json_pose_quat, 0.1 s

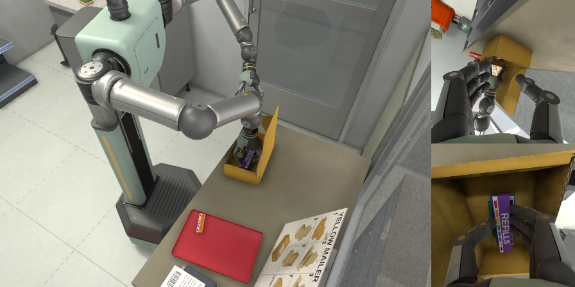R 525 -72 886, 0 1 -100, -99 13 0, 23, tips 0 -21 144, 23 20 146, 0 19 146, -23 19 146. L 478 154 970, 21 -83 -52, 92 34 -17, 45, tips 0 32 145, 23 -30 146, 0 -30 146, -23 -30 147. Base. Camera 645 -867 1934, -20 61 -77, 96 28 -3
{"right": {"position": [0.525, -0.072, 0.886], "rotation": [0.002, -0.659, 0.752, 0.004], "gripper": 0.023, "thumb": [0.000, -0.021, 0.144], "index": [0.023, 0.020, 0.146], "middle": [0.000, 0.019, 0.146], "ring": [-0.023, 0.019, 0.146]}, "left": {"position": [0.478, 0.154, 0.970], "rotation": [0.354, 0.463, 0.738, -0.339], "gripper": 0.045, "thumb": [0.000, 0.032, 0.145], "index": [0.023, -0.030, 0.146], "middle": [0.000, -0.030, 0.146], "ring": [-0.023, -0.030, 0.147]}, "base": [0.000, 0.000, 0.000]}

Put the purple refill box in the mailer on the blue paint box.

{"right": {"position": [0.524, -0.072, 0.888], "gripper": 0.009, "thumb": [0.000, -0.020, 0.144], "index": [0.023, 0.019, 0.146], "middle": [0.000, 0.018, 0.146], "ring": [-0.023, 0.018, 0.146]}, "left": {"rotation": [0.354, 0.464, 0.738, -0.339], "gripper": 0.044, "thumb": [0.000, 0.031, 0.145], "ring": [-0.023, -0.031, 0.147]}}
